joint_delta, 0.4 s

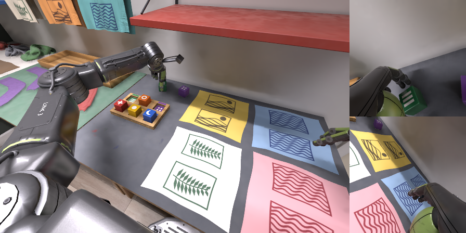R joints 101 77 -76 131 -90 75 -148, 382 -241 130, -1 0 -100, 91 42 -1, 96, tips 15 -12 123, 21 106 124, 4 106 125, -13 107 122, -28 104 102. L joints 90 49 -87 77 59 -71 57, 636 358 33, 1 0 -100, -91 -42 -1, 68, tips 15 -5 125, 24 -88 126, 6 -88 125, -10 -41 66, -21 -39 60. Torso joints 275. Base. Head 25 45. Camera 95 35 426, 64 30 -71, 42 -91 0

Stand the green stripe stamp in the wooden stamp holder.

L499499500500498500502494t500495500i500504500m500505500l500500500 B500500500
